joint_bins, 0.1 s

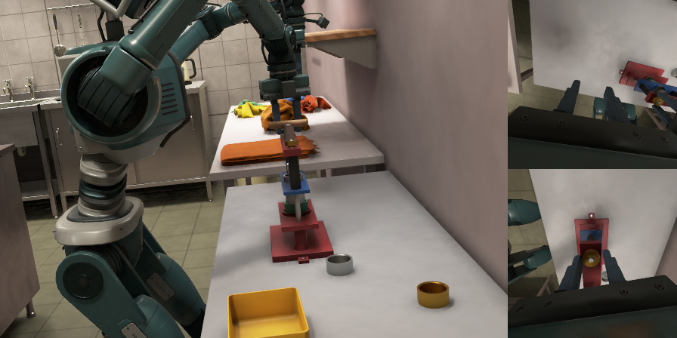R joints 137 -10 -129 92 -33 57 144, 386 67 264, 0 -1 -100, 98 20 0, 36. L joints 133 55 -116 100 -65 96 -139, 436 292 366, 0 0 -100, 0 -100 0, 42. Torso joints 394. Base. Camera 320 -1334 496, -2 97 -22, 99 -1 -11

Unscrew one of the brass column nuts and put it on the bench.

127 128 128 127 128 128 128 0 128 128 128 128 128 128 128 98 128 128 128 128
